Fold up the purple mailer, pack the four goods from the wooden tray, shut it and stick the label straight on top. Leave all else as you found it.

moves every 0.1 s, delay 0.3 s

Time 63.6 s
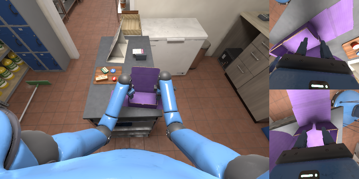C557 R548688360499600500491500400051e554641281 L493683359507599515423495564044e461646278

L499501502504471496500
L499501502502482498500
hold
L501501502500499500500
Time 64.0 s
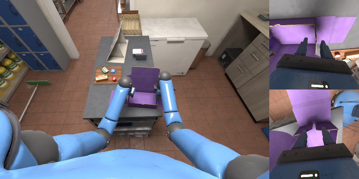C557 R548688360499600500491500400051e554641281 L492683359504597524402499521044e460648274

hold
hold
hold
hold
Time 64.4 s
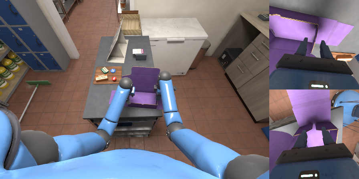C557 R548688360499600500491500400051e554641281 L492683359503597526400500510044e460648274

hold
L500500501
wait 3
L499504504500500500486
L498508507500499500500
L499518509
